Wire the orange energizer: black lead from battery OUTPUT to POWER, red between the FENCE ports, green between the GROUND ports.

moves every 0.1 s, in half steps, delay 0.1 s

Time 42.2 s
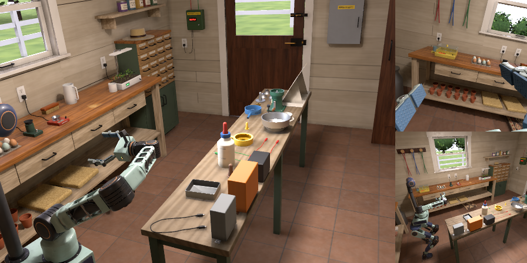C524 R379669619407506537531457585138e421661508

B516540449
B516540450
B516540449
B517541448
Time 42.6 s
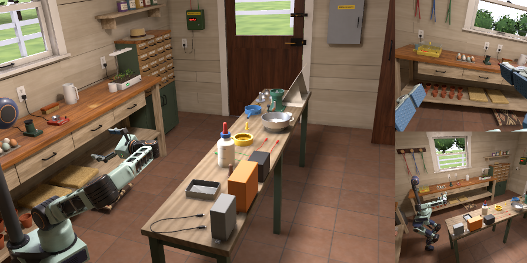C524 R383669629414506551544457579138e408661513

B517541448
B516540449
B516541448
B516541449
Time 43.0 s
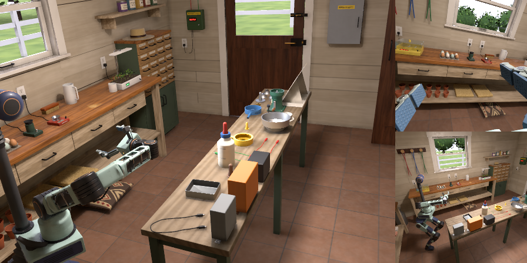C524 R388670637422506562554457572138e398661518

B516540449
B516540449
B516540449
B516540449
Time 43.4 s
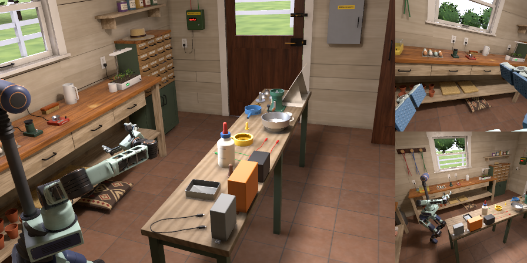C524 R395669647434506575566457562138e383661529

B515539450
B515538451
B515538452
B515538452
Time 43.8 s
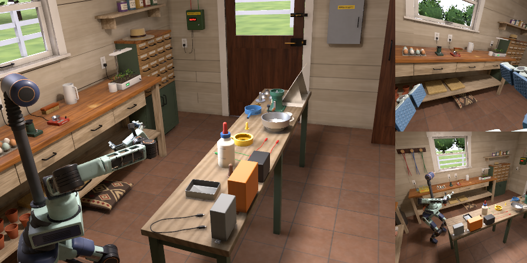C524 R402669654446506584575457551138e373661539

B515538452
B515538452
B514537454
B514535456
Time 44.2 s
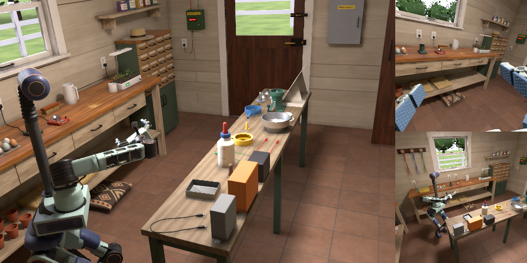C524 R411670660459506591581457540138e365661550

B513534456
B513534457
B513533458
B513532459
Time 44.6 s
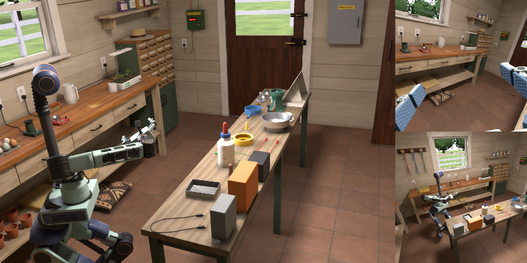C524 R417669663469506595585457530138e360661558

B512532460
B512531461
B511529463
B511528465
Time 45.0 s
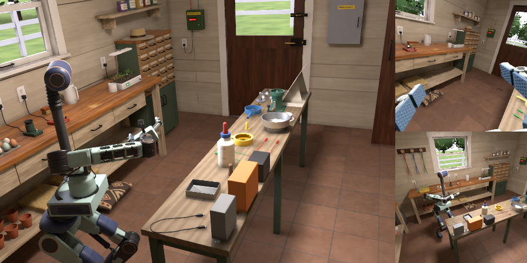C524 R425670666481506598588457520138e356661569

B510528466
B510526467
B509525468
B509523470
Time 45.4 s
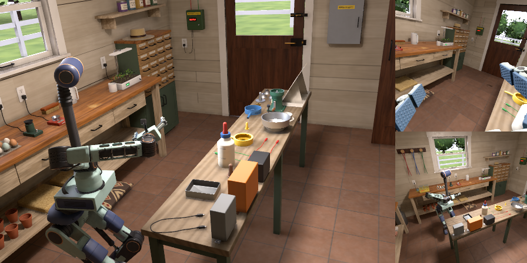C524 R433670668492506600590457510138e352661581

B508522472
B508521473
B507520476
B507518477
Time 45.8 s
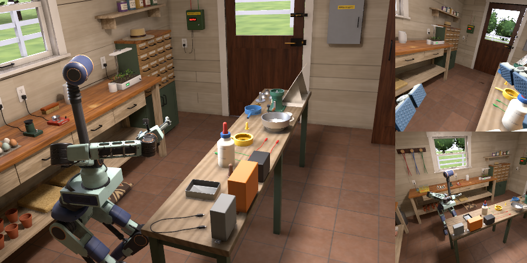C524 R438669668499506600590457503138e351661586

B506517479
B506516481
B505514482
B505512484
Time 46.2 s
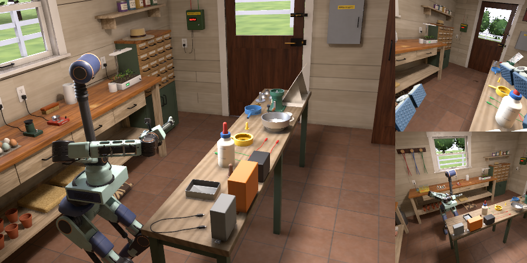C524 R443670669506506600590457497138e351661594

B504511486
B503510488
B503508490
B502507492
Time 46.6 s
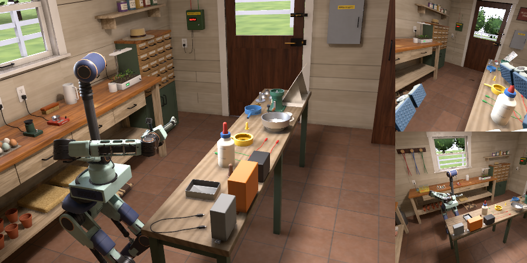C524 R445670669510506599590457494138e351661597

B502505493
B501504495
hold
hold
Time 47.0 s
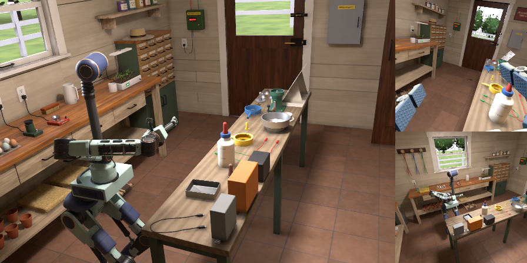C524 R446670669511506599590457492138e350661599

hold
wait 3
R500498500
R500494497499502498500
R498490494496506498500
